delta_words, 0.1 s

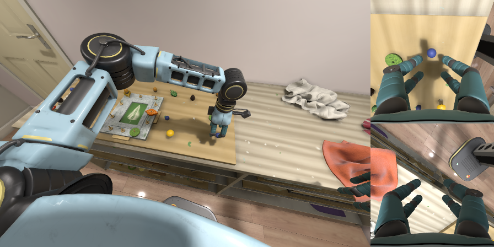R 460 373 50, 0 100 0, -91 0 -42, 42, tips 19 -29 131, 19 29 131, -19 29 131, -19 -29 131. L 129 430 289, 0 100 0, -18 0 -98, 35, tips 18 25 131, 19 -26 131, -19 -26 131, -19 26 131. Base. Head 18 53. Camera 1342, 0 80 60, 100 0 0

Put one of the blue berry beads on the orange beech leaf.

R right 0 open 1t500499500i500500500m500500500r500500500 L left 1 down 27 away 3 open 1t500500500i500500500m500500500r500500500
